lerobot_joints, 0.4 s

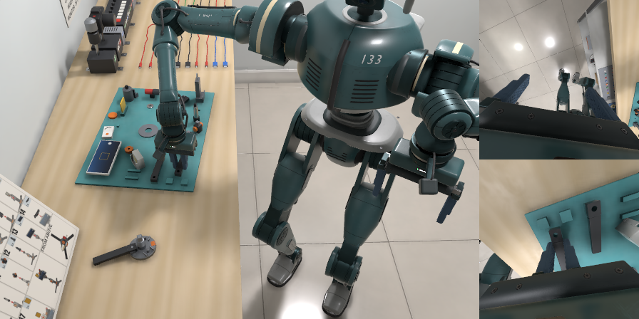R joints 43 83 -73 119 -108 70 17, 299 -381 47, -8 -2 -100, 37 -93 -1, 19. L joints 129 57 -107 112 -65 98 -127, 387 253 373, 0 0 -100, 0 -100 0, 110. Torso joints 394. Base. Camera 1003 269 1025, -59 -37 -71, -53 85 0
{"right_j1.pos": 42.6, "right_j2.pos": 83.1, "right_j3.pos": -73.4, "right_j4.pos": 118.8, "right_j5.pos": -108.4, "right_j6.pos": 70.4, "right_j7.pos": 16.9, "right_grip.pos": 17, "left_j1.pos": 129.4, "left_j2.pos": 57.3, "left_j3.pos": -106.9, "left_j4.pos": 112.0, "left_j5.pos": -64.6, "left_j6.pos": 97.9, "left_j7.pos": -126.6, "left_grip.pos": 100, "t1.pos": 393.9, "forward.pos": 0.0, "left.pos": 0.0, "turn_left.pos": 0.0}

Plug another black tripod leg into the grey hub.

{"right_j1.pos": 53.5, "right_j2.pos": 70.2, "right_j3.pos": -73.3, "right_j4.pos": 106.2, "right_j5.pos": -105.4, "right_j6.pos": 78.8, "right_j7.pos": 14.3, "right_grip.pos": 0, "left_j1.pos": 129.4, "left_j2.pos": 57.3, "left_j3.pos": -106.9, "left_j4.pos": 112.0, "left_j5.pos": -64.6, "left_j6.pos": 97.9, "left_j7.pos": -126.6, "left_grip.pos": 100, "t1.pos": 393.8, "forward.pos": 0.0, "left.pos": 0.0, "turn_left.pos": 0.0}
